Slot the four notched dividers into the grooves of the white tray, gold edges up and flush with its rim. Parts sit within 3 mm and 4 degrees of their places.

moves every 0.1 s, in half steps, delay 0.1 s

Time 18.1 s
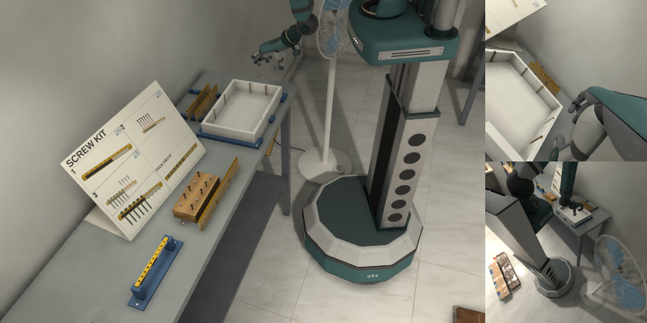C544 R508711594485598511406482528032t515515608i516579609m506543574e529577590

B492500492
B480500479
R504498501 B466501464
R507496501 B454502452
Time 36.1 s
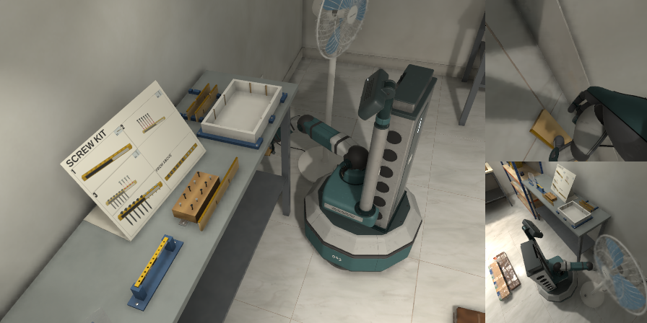C544 R502947739519590538410500544033t516514609i516580610m506544574e556836658

R506522500
R504528501500502500500
R504532501
R504532501
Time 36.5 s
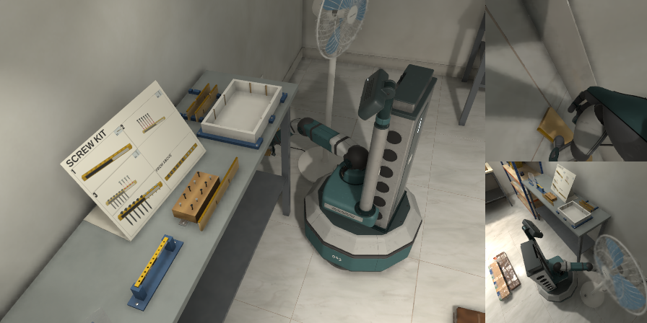C544 R503952739519591538410500544033t516514609i516580610m506544574e556840657

R503526500500500500500
R500522500
R500516500
R500508500
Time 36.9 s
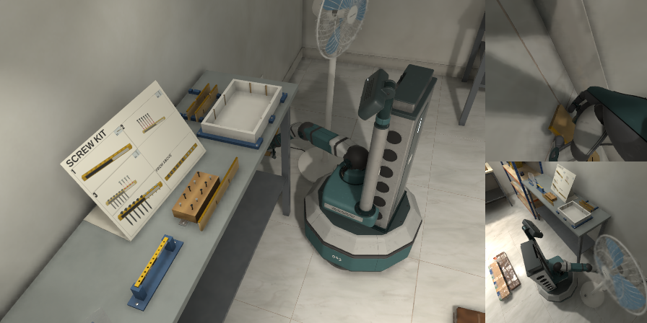C544 R504958739519591538411500545033t515514609i516580610m506544574e557847657

hold
Ri499501501
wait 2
R501506499t501505498i501496498
hold
R501508499t501505498i501496498
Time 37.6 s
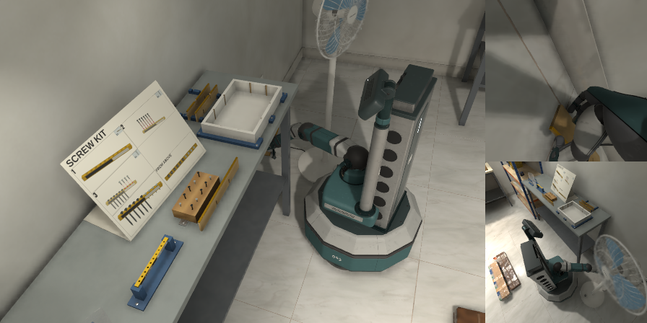C544 R503958739519591538411500545031t515515608i516578609m506544574e557848657

Rt501502499i501497499
Rt500503500i500497499m500500499
Rt501509499i501491498m500500497
Rt501514498i502486496
Rm500500497
Rt502515495i503484494m500500497
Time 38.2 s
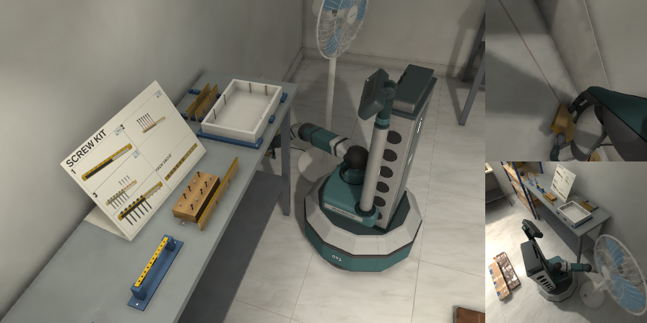C544 R503958739519591538411500545027t515518607i516577608m506544572e557849657

Rm500500497
R501506499m500500497
R501508499m500500497
hold
Rm500500497
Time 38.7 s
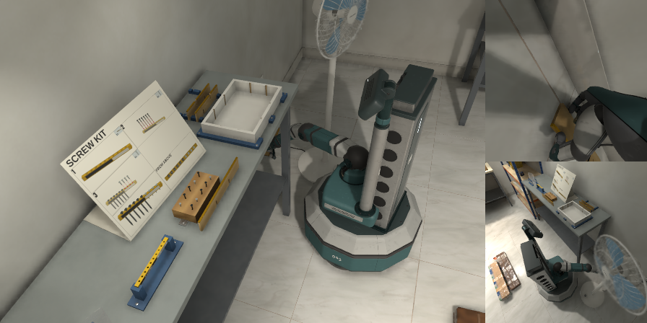C544 R503958739519591538410500545027t516519607i516577608m506544567e557849656

R503510500
Rm500500497
hold
hold
Rm500501499
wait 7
R501508499
R501504499
hold
R503502497
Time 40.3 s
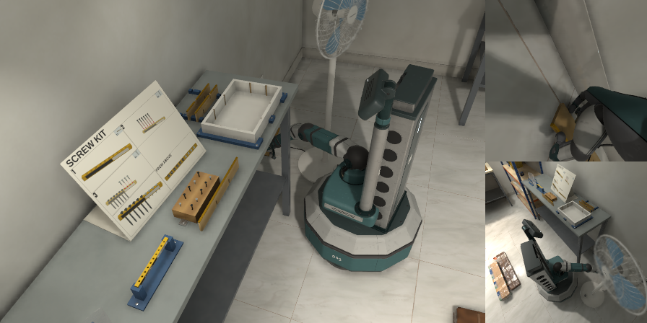C544 R503958739519591538410500545027t517519607i516577608m506545563e557849656

R501502493
R498502487497500500500
R493502476496502501500
R487502468494502503500
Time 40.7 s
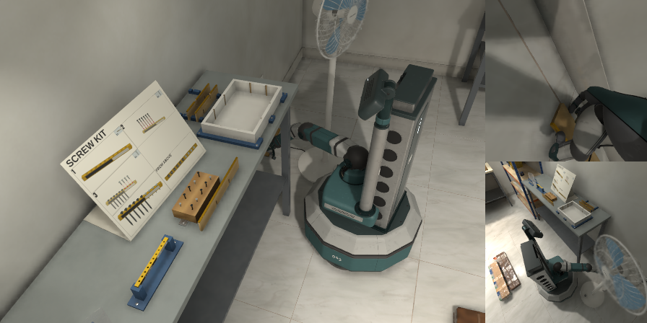C544 R503958738519591537410500545027t518519607i516577608m506545563e556847656

R484502459493502504500t499514496
R483502452492502503500
R482502449492502503500
R480502449492502503500
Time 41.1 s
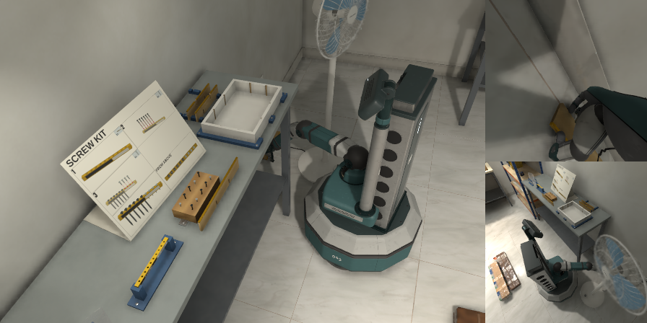C544 R500958730517593533411500546027t517519607i516577608m506545563e553842655

R480502449490502504500
R480502449490504504500
R478502448490502504500
R480502449492502503500
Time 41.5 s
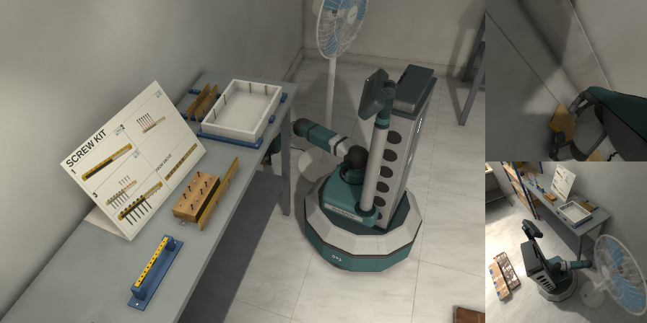C544 R496958719514595526412500548027t517519607i516577608m506545563e549837653

R480502449490504504500
R477502449489508506500
R475502451487510507500
R475502454486512509500
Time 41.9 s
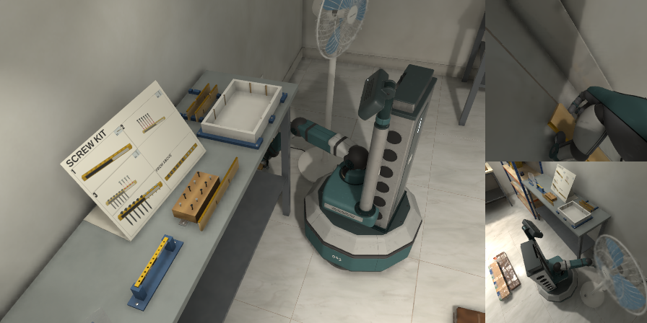C544 R491958708511597519414500551027t517519607i516577608m506545563e546833650

R478502462486514509500
R478502468486516509500
R480502472486516509500
R483504475487516507500
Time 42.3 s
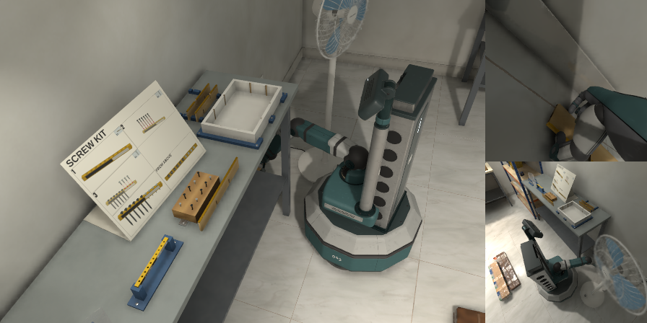C544 R486958699506599509419500559027t517519607i516576607m506545563e543832647

R486504478490514507500t499514496
R487504482492510506500
R490502487494506503500
R494502492497504503500
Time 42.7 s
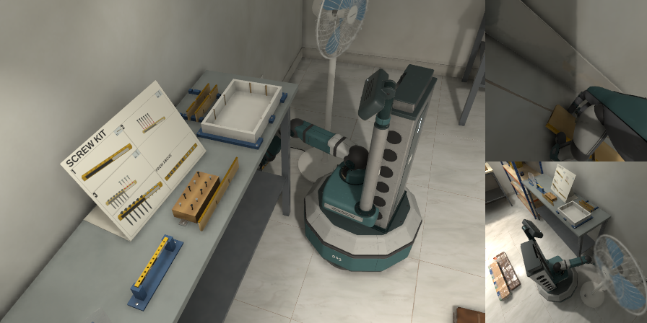C544 R483958695501600501426500567027t515519607i517576607m506545563e541832645

hold
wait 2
R500504500t500507498i501492498
R500506500t499500500i500499500
Rt499498501i500502501
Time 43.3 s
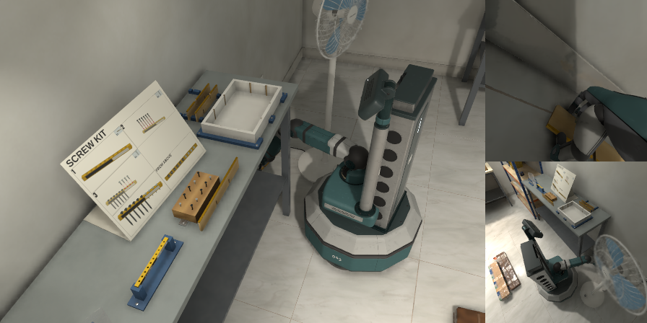C544 R482958694500600500427500568027t515519607i517576607m506545563e541831645

R500504500t499496503i499504504
R500492500
R501480501t500497502
R507474513501498499500t500498501i500501500m500500502
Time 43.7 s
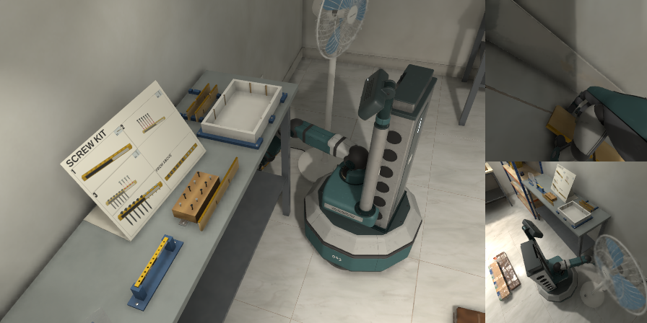C544 R482957694500600499427500568032t514515609i516580611m506545563e541831645

R519472527504498496500t501499500m500499506
R532480542508496494500m500500506
R542490555511492491500m500500506
R546498562513492490500i499500500m500500506
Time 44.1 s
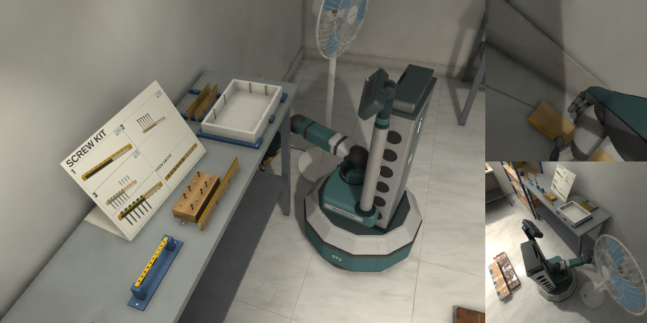C544 R487953701503600504425500566034t515514610i516580610m506544568e543826647

R546498562510492490500
R540498553508494491500
R532496542508496494500
R523498528507496496500m500500501
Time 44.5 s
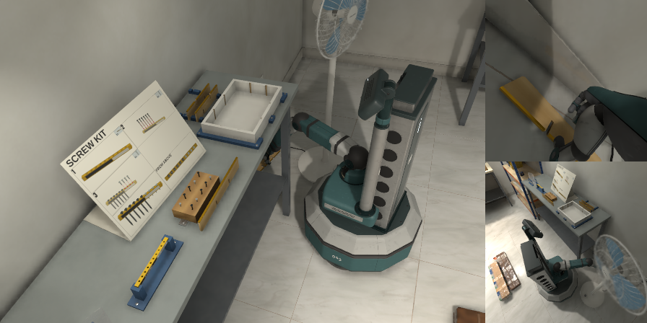C544 R496952713510599512422500562034t515514610i515580610m506544573e549828652

R514498520
hold
hold
hold
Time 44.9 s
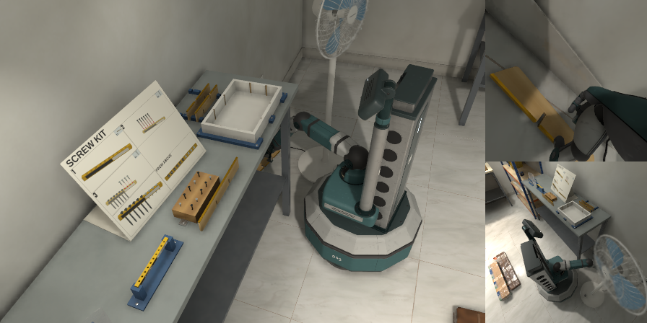C544 R499952716511598514421500561033t515514610i515580610m506544574e550828654

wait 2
R500506500
R500512500
R503518500
R503524500501498499500
R500522500
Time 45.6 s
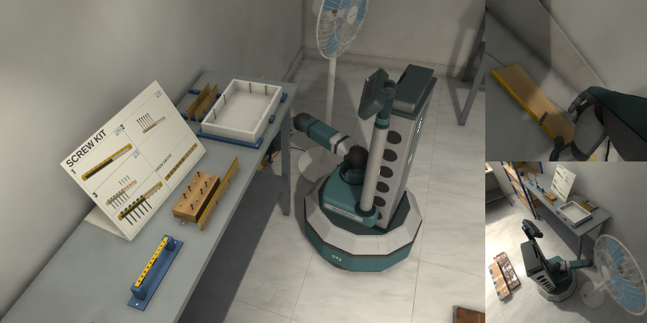C544 R499954716511598514421500561033t515514610i515580610m506544574e550830654

R500518500500500500500
R500512500
R500506500
hold
